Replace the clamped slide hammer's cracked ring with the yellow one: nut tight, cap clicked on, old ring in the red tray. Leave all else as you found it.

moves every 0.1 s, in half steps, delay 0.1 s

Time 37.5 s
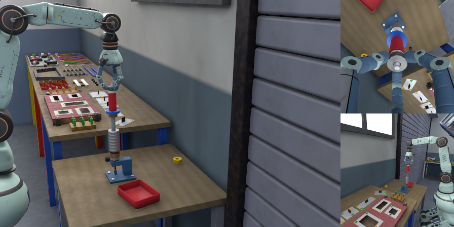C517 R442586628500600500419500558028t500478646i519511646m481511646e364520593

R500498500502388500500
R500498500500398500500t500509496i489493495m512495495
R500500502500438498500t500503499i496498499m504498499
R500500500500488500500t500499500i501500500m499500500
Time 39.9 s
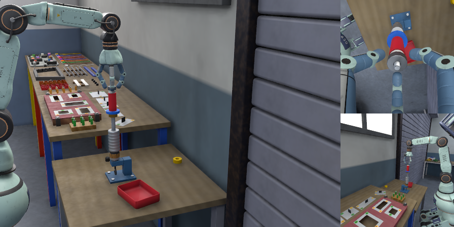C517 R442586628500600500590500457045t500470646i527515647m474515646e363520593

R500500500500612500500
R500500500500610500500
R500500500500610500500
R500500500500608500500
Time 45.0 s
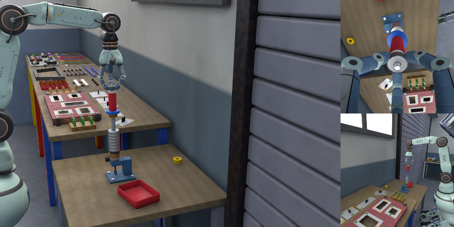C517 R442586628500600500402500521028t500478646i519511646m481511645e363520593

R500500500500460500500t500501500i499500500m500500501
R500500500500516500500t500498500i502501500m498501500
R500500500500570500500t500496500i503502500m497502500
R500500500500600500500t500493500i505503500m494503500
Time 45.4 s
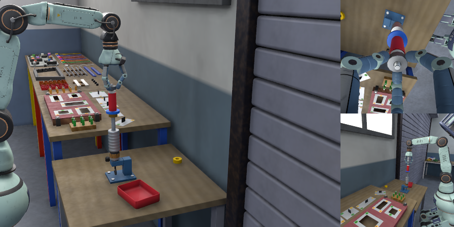C517 R442586628500600500401500489032t500477647i521512646m479512646e363520593

R500500500500610500500t500493500i505503500
R500500500500612500500t500496500
R500500500500612500500
R500500500500610500500
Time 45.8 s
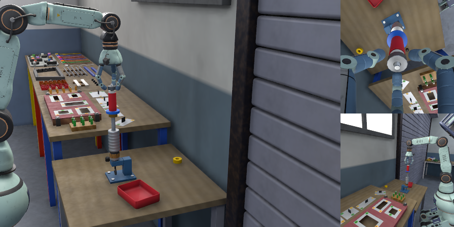C517 R442586628500600500422500563044t500469646i526515646m474515646e363520593

R500500500500610500500
R500500500500612502500
R500500500500610502500
R500500500498612500500
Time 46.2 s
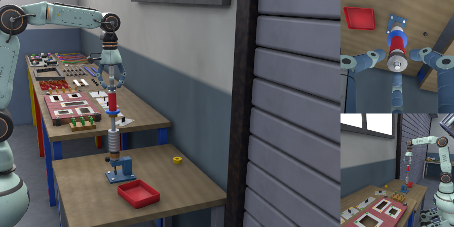C517 R442586628500600500494500600045t500469646i526515646m473515646e363520593

R500500500498610500500
R500500500500610500500
R500500500500612500500
R500500500500610500500
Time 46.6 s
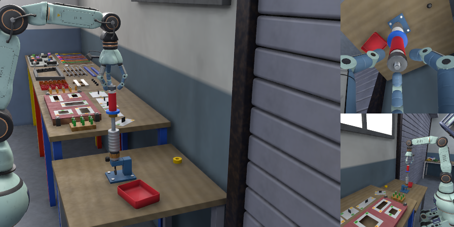C517 R442586628500600500570500571045t500469646i526515646m473515646e364520593

R500500500500612500500
R500500500500610500500
R500500500500610500500
R500500500500608500500
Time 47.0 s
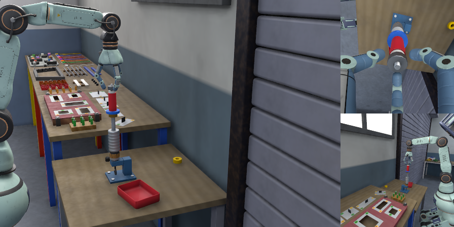C517 R442586628500600500600500496045t500469646i526515646m473515646e364520593

R500500500500610500500
R500500500500612500500
R500500500498612500500
R500500500498610500500
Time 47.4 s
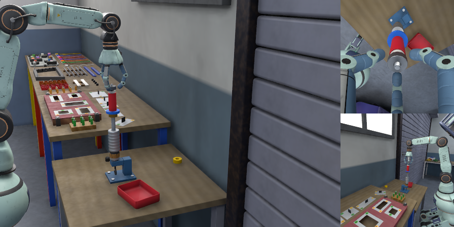C517 R442586628500600500564501424045t500469646i526515646m473515646e364520593

R500500500500610500500
R500500500500608500500
R500500500500610500500
R500500500498610500500t500502500i499499500m502499500
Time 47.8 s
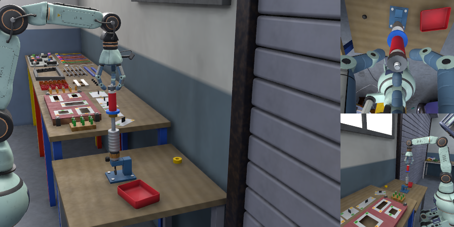C517 R442586628500600500488500401045t500469646i526515646m473515646e364520593

R500500500498610500500t500506498i493496498m507496498
R500500500500586500500t500504500i492495500m508496500
Rt500504501i497499501m503499501
Rt500502501i498499501m502499501
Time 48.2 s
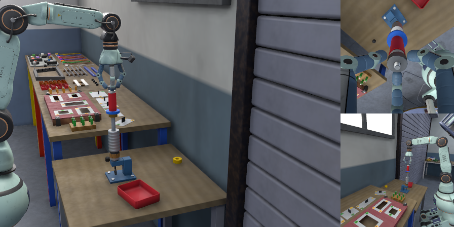C517 R442586628500600500423500437035t500474645i522512645m478512645e364520593

Rt500504500i502501500m498501500
Rt500503499i496498499m504497499
Rt500507497i490494496m510494496
Rt500511495i484491493m516491493
R500500500500476500500t500512495i485491493m516491492
R500500500500432498500
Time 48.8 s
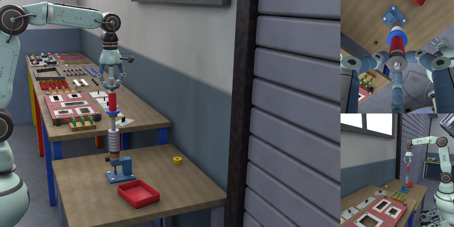C517 R442586628500600500421500439029t500477646i519511646m481511646e364520593

R500498500500400498500
R500498500500390500500
R500500502500390500500
R500498502500388500500
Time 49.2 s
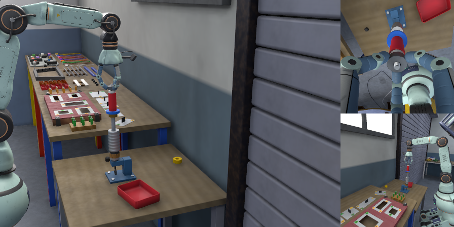C517 R442586628500600500473500404028t500478646i519511646m481510646e363520593

R500498500500390500500
R500500500500388500500
R498498500502390500500
R498498500502392500500i487490493
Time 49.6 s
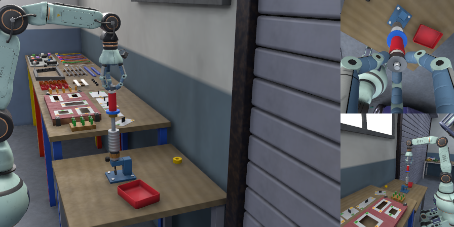C517 R442586628500600500554500416028t500478646i518512646m481510646e363520593

R500500500500390500500
R500498500500388500500
R500498500500388500500
R498500500500390500500
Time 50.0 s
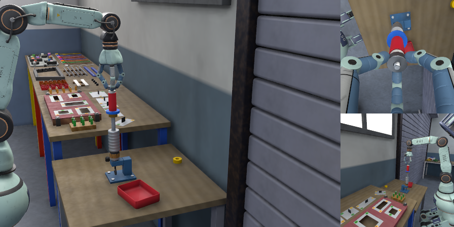C517 R442586628500600500598500482028t500478646i519511646m481510646e363520593

R498498500500390500500
R500498500500392500500
R500500500500390500500
R500498500500390500500
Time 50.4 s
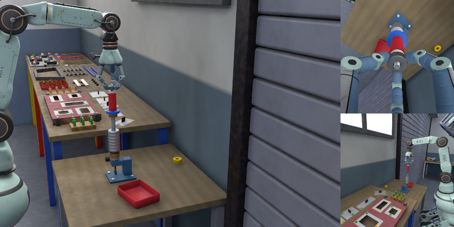C517 R442586628500600500580500561028t500478646i519511646m481510646e363520593

R500498500500390500500
R500500500500388500500i487489493
R500498500500390500500
R500498500500388500500
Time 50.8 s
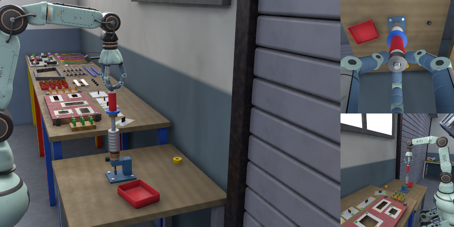C517 R442586628500600500509500600028t500478646i519511646m481510646e363520593

R500500500500388500500
R500498500500390500500
R500498500500388500500
R500500500500390500500
